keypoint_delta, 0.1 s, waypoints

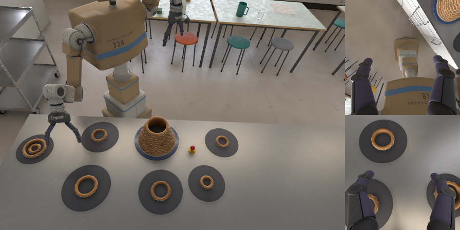R -449 857 514, 9 82 -57, -99 0 -14, 124, tips 0 -70 146, 0 70 147. L 50 582 1008, 1 100 -1, -63 0 -77, 126, tips 0 75 146, 0 -74 147. Base. Camera 994, 6 77 63, 100 -8 0

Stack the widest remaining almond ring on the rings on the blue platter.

R479506500494501490483499509t500500500i500500500 L502499499497501502498499502 B499500500
